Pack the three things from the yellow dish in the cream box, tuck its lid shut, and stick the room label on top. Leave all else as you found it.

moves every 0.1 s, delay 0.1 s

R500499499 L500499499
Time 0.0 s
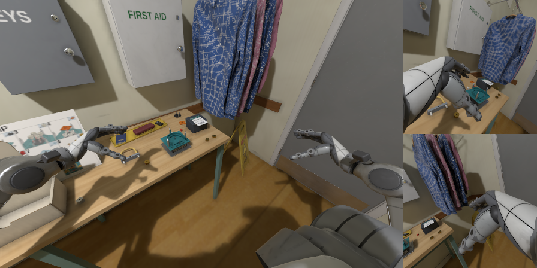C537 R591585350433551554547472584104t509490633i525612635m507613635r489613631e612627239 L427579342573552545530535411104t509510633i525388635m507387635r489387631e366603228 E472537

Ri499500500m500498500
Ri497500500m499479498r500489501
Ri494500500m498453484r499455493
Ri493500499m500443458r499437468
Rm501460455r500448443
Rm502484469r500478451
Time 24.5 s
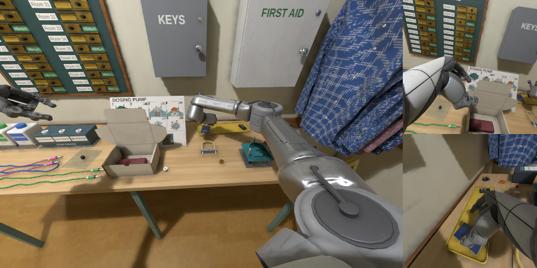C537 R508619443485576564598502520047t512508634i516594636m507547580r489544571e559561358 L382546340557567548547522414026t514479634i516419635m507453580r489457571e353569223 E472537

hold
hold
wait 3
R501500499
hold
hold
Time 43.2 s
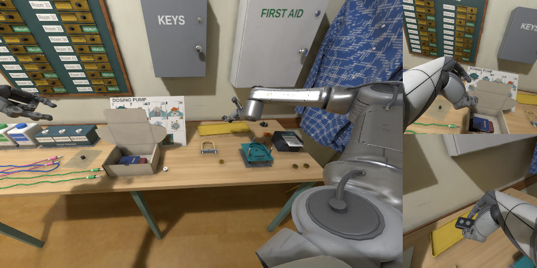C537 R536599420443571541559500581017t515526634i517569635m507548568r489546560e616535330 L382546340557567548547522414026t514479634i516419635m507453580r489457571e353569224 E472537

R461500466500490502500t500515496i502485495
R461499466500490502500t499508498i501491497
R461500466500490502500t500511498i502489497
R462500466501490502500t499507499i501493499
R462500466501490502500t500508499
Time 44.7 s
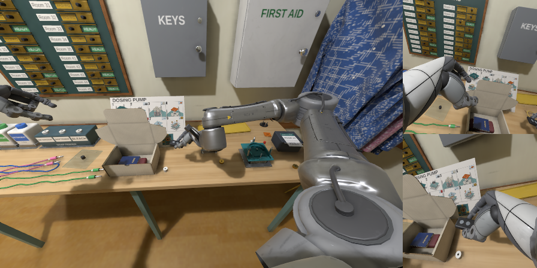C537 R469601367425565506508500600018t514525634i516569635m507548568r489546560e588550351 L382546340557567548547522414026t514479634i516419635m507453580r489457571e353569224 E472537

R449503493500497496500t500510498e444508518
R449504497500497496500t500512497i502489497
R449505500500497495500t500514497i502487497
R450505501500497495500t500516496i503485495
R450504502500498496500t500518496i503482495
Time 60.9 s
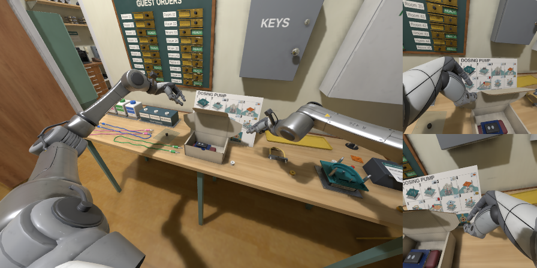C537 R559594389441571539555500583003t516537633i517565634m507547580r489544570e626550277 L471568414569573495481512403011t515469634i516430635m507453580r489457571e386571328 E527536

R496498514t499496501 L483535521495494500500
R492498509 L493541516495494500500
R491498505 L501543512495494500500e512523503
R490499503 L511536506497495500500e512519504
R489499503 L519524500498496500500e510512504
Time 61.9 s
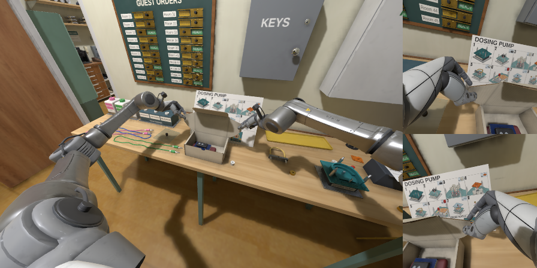C537 R551594398441571539555500583009t516533634i517568635m507547580r489544571e616551285 L473594424571571496494500400010t516468634i516431635m507453580r489457571e391582329 E527536

hold
hold
hold
R499499499t501504500i500498500 L502498498t500499500
R497499499t501506500i500496500 L504498498t500497500i500502500
R497499499 L503499498t500497500
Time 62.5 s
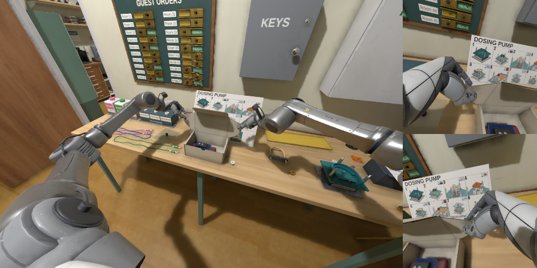C537 R550594398441571539555500583006t516535634i517567635m507547580r489544571e616551286 L474594424571571496494500400010t516467634i516431635m507453580r489457571e391582329 E527536

Rt501505500i501496500 Lt500497500i500502500
Rt501504500i501496500 Lt500497500i500503500
Rt501504500i501496500 Lt500497500
Rt501504500i500496500 Lt500497500i500503500
Rt501505500i500496500 Lt500497500i500503500
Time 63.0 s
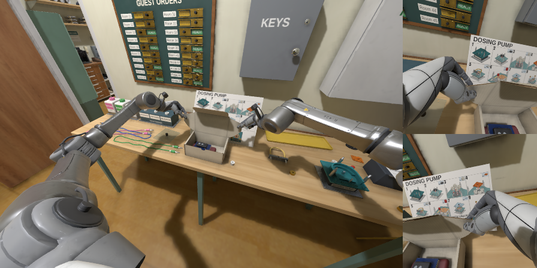C537 R549594398441571539555500583000t517541635i518561635m507547580r489544571e615551286 L474594424571571496494500400003t516463634i517434635m507453580r489457571e392582329 E527536

Rt500501500i500496500 Lt500497500
Rt500504499i500496499 Lt500497500i500503500
Rt501513495i502488495m500500498r500500498 Lt500497500i500503500
R499499497500501500500t502521491i503481491m500500496r500500497 L500498497499499500500t500497500i500503500
R496499490499507501500t502523490i504479490r500500497 L499498489498493500500t501496500i501503500
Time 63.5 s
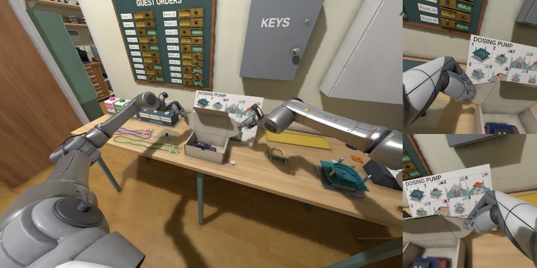C537 R549594398441571539555500583000t517544634i518558635m507547579r489544570e615551286 L474594424571571496494500400000t517459634i517439635m507453580r489457571e392582329 E527536

R492499483497514502500t502522491m500500497r500500497 L497499480497487500500i501503500
R488499480497517502500t502522491m500500497r500500497 L498499475496484500500t500499500i500500499
R485499481497518502500t502522491m500500497r500500497 L501499475495484500500t501494497i501509496m500500499r500500499
R484500484497518503500t502522491m500500497r500500497 L505500477495484500500t503486494i503518493m500500496r500500497
R482501487497518503500t502522491m500500497r500501497 L507501478495484499500t504480491i504523490
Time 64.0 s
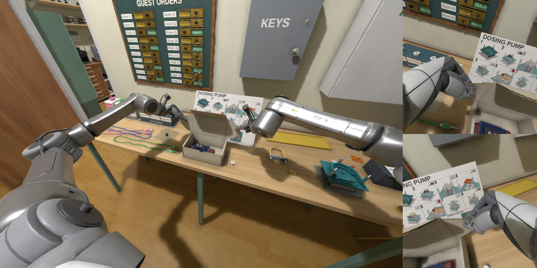C537 R545594391450571551576506565000t518544634i518558635m507547573r489544565e613548288 L474594414570571510520493402000t518455633i517439635m507453579r489457571e383574324 E527536

R479501488497518503500t502521491m500500497r500501497 L511501478495484499500t501482492i504523490m500500497r500500497
R476502490497518504500t502520491m500500497r500501497 L514502479495485499500t501484493i503524489m500500497r500500497
R477503494497518504500t502520491m500501497r500501498 L515502482495485499500t501484493i503523490m500500497r500500497
R477503496497518504500t502521491 L517503483495484499500t501483493m500500497r500500497
R477502498497518504500t502522491r500502499 L520503485495484499500t501483493m500500497r500499497
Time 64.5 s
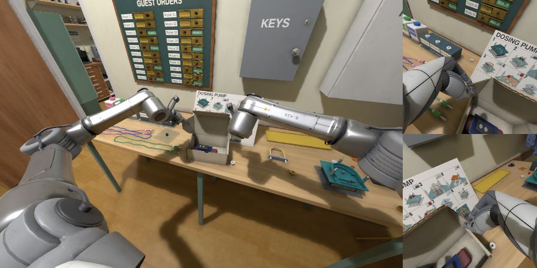C537 R536595387465570562592515535000t517544634i518558635m507548569r489545561e601548295 L479595405566570525548485414000t518454633i519441635m507453573r489457566e383570325 E527536

R478503499498517503500t502523491 L520504486495485498500t502482493m500500497r500499497
R479506496502514502500t502522491 L514508486499491497500t502481492i503521491m500500497r500499497e515517508
R482511492506510501500t502523490 L506514485503498497500t502480492m500499497e500516495
R485517487510507498500t502523490e481503506 L502519484505503498500t502480492r500499498e490515487
R488521485512505496500t502523491e480498505 L501524485506505498500t502480491m500499499e488514484
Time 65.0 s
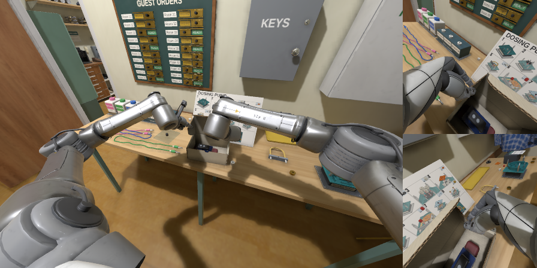C537 R528598385482566573598517509000t517543634i518560636m507548568r489547560e584549302 L483598399564567538563484424000t517456634i519440635m507452568r489455561e389576329 E527536

R490525485512504494500t502522491 L500527488507505497500t502479491r500498499
R492527486511503493500t502522491e474502506 L499530490506506497500t502479491
R494532488510503493500t502521491 L497534491505506498500t502480492
R498528490509504493500t502521491e471503506 L495531493504505498500t502481492i503526489
R502515494506504495500t501516493i502484493e478498504 L496520495502504499500t502481492
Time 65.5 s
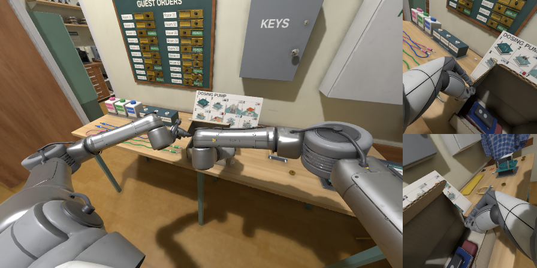C537 R526610378497549587600503502000t518548633i519556634m507548568r489547560e572550305 L481608394569558543557494418000t518455633i519438636m507452568r489453560e381581319 E527536

R502503496503502498500t502516492i503483492r500499500e487495502 L498511496t502480492i503522491
R502500497t502518492i504481491 Lt502480492i504521491
Rt502519492 Lt502480491
Rt502519492 Lt502482492i502518491
Rt502520492 L500499499500500500500t501482492
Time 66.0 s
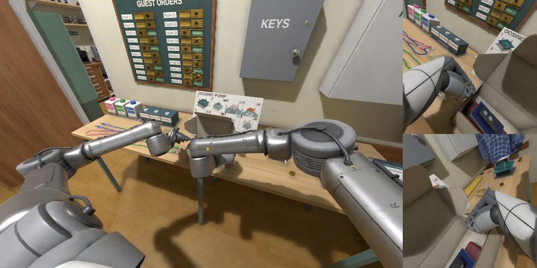C537 R527614377501545589600500499000t518547633i518557635m507548568r489546560e566549305 L480613393570557542555494417000t518454633i518444634m507452568r489453560e379584315 E527536

Rt502511495i502488495m500501498r499501498 Lt502482492
R500499498t501502499i501497499m500501497 Lt499504501i499496501m500500503r500501503
Rt500500499i501500500m500501500r500500501 Lt500501501i500500501m500501512r500503511
R501499499t500500499m500500502r500499503 L500499499t500503501i500499501
R507494492497495500500t500499500i500501500m500499505r500498504e511485498 L492494499499504502500t499507500i499495500
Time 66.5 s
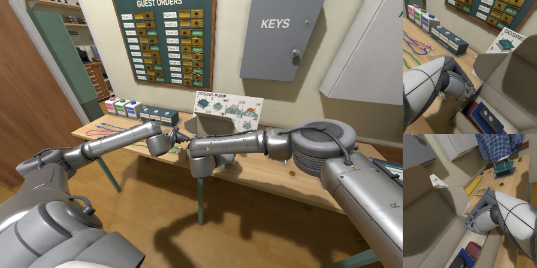C537 R526614377501545589600500499000t518545633i518558635m507549567r489547560e566549305 L480613393570557542555494417000t517456634i518442636m507453576r489456567e379584315 E527536

R516488483493489501500t499493500i499506500r500498506e528464494 L482487500498509504500t499510500i499491500
R523484478491485501500t498488501i498511501m500499509r501498508 L478481501498512505500t499509500i499490500
R524483479490484501500t498489501i498511501m500499505r501498507 L479480503497513505500i499494500
R524483486490484501500r500499505 L483479509497513505500
R524482493489484501500i499502500m499500502 L487478515497512505500
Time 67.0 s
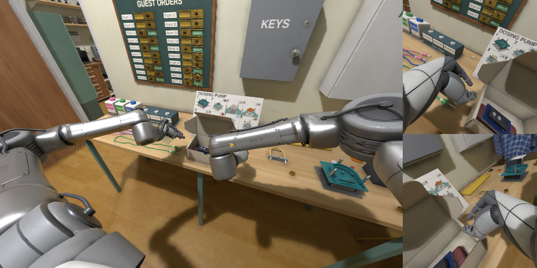C537 R535607368480557580598503522009t516533634i517569636m507548576r490543570e582534301 L471606394572564526539494408008t516467634i516432635m507453580r489456571e372563312 E527536

R523480499489484500500 L492478519497512505500
R522478504490484500500m500500502 L497478520498512505500
R518480510492486501500m500500502 L505482517499509503500
R512483516493489501500m500500502 L513490511
R504489520496494501500t500501500m500500502 L518496507500501500500
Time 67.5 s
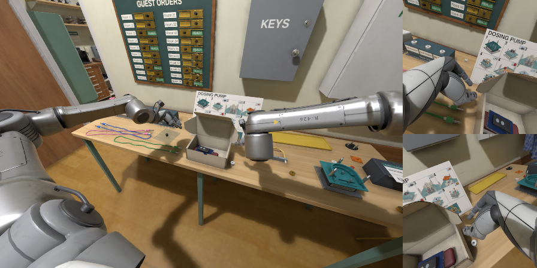C537 R545598370461569560588509547011t515532634i516570636m507547578r489543571e603520289 L469596403570571510521492403009t516467634i516432635m507452580r489456571e373550315 E527536

R496494522 L518498505
R495497517500499500500 L513498502
R497498507 L507498500
R500498500
hold
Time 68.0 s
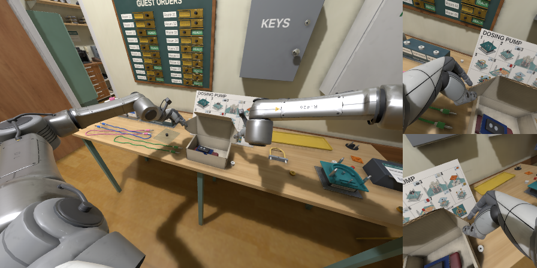C537 R544596378458571556586511550010t516532634i516570636m507547580r489543571e602519289 L475596405570571510521492403009t516467634i516432635m507452580r489456571e378556320 E527536

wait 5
L500498498
hold
hold
R500499501i500499500 L502499499i500501500
R499499503t501504500i501495500 L503499499t501496500i501504500
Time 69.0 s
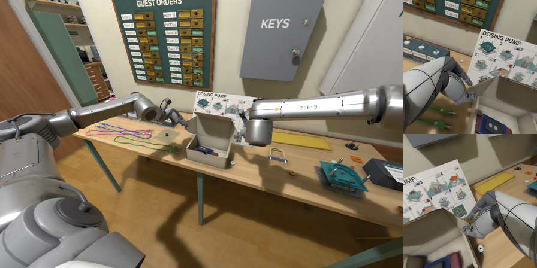C537 R544596379458571557586511550010t516532634i516570636m507547580r489543571e602519289 L475596405570571510521492403009t516467634i516432635m507452580r489456571e377556320 E527536

Rt501505500i501494500 Li501505500
Ri501494500 Lt501496500i501505500
Rt501504500i501495500 Lt500497500i500505500
Rt500504500i500494500 Lt500497500i500505500
Rt500504500i500494500 Lt500497500i500505500
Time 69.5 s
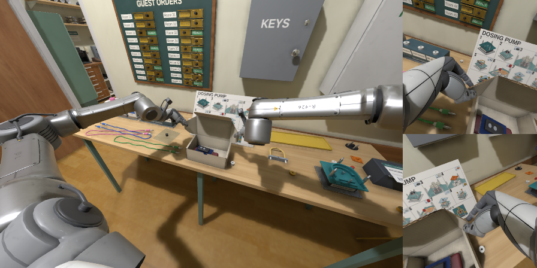C537 R543596380458571557586511550001t516538634i517563636m507547580r489543571e602520289 L476596405570571510521492403001t516462634i517438636m507453580r489456571e378557321 E527536

Rt501504500i501494499 L501499499t501497500i501505500
Rt501504500i501496499 Lt501497501
Rt501504499i501493498 Lt500500501i500502499
Rt501512495i502485494m500500498r500501498 Lt500492497i501509496m500500499r500500499
R499499498500501500500t502520491i504477490m500500496r500500497 L501499497500498500500t502483493i503517493m500500496r500500497
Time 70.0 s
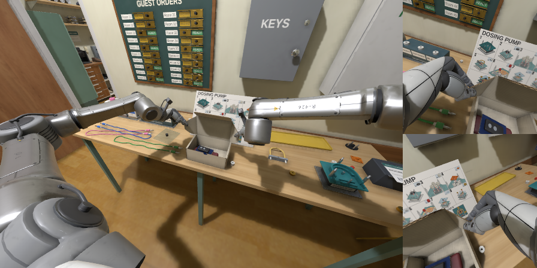C537 R543596380458571557586511550000t517541635i518558636m507547580r489543571e602520289 L476596406570571510521492403000t517460635i518443636m507453580r489456571e378557321 E527536

R492500496499507502500t502523490i504476489r500500497 L505500488498492500500t502477490i504522490
R484501494499514503500t502523491i504478490m500500497r500500497e475500513 L508501480496486500500t502479491m500500497r500500497
R480501494498517503500t502522491m500500497r500500497e469503516 L511501478495483499500t502479491i504522490m500500497r500500497
R479500497498517503500t502522491m500500497r500500497e468506516 L515500480495482499500t502479491m500500497r500500497
R480500500498517504500t503522491i504477490m500500497r500501497 L518500483495482499500t502478491m500500497r500500497
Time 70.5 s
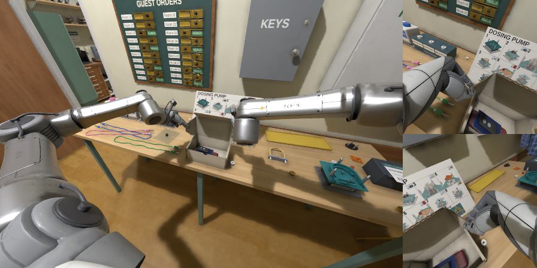C537 R538596378466571562593515534000t517542634i518556636m507547575r489544567e593520294 L479596400568570519538487409000t517459634i518444635m507452575r489456567e379557323 E527536

R481501501499516504500t503522491m500500497r500501497 L520501484496483499500t502478491m500500497r500499497
R483506496503512502500t503522491m500500497r500501497 L517504484498487498500t502478491m500500497r500499497
R486512490508508499500t503522491m500500497r500501497 L513508484500492497500t502478491m500500497r500499497
R489518485511506497500t503522491i505475489m500501497 L506514483504498497500t502478491m500500497r500499498
R490522484512505496500t503522491r500501499 L501519483507503497500t503477491m500499498
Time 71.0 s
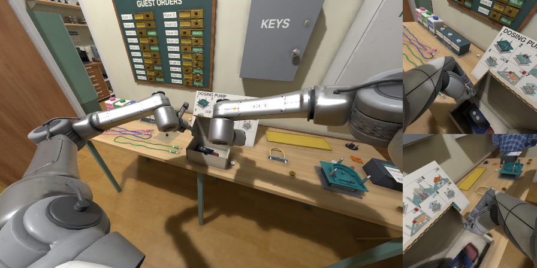C537 R531599377482567572598517509000t517541634i517558636m507547570r489545562e578523300 L485598393563569535562482424000t517460634i518442636m507452570r489455562e388565330 E527536

R491525485512504494500t503522491r500501499 L498523484508506497500t503476490r500499499
R494525487511504493500t503523491 L497524486508506497500t503476490
R498525489510504493500t503523491 L495524490507506497500t503476490
R501522491509504494500t503523491 L494522493506505497500t503476490
R502514494506503496500t503523491 L496515495504504498500t503476491
